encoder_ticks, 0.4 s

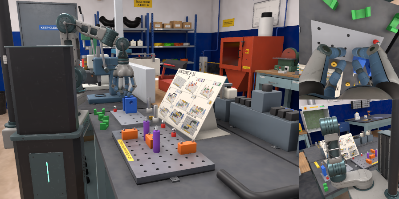R joints 10 83 -10 128 1 62 -76, 210 -286 144, -1 0 -100, 96 -29 -1, 28, tips 0 -23 158, 24 0 157, 0 23 158, -24 0 158. Torso joints 580. Base. Camera -1099 -313 401, 97 -8 -22, -9 -100 -1
2157,2992,1933,3502,2056,2757,1179,28,0,-23,158,24,0,157,0,23,158,-24,0,158,580,0,0,2048

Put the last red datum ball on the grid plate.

2038,2918,1931,3546,2045,2719,1380,28,0,-24,158,24,0,158,0,23,158,-24,0,158,580,0,0,2048
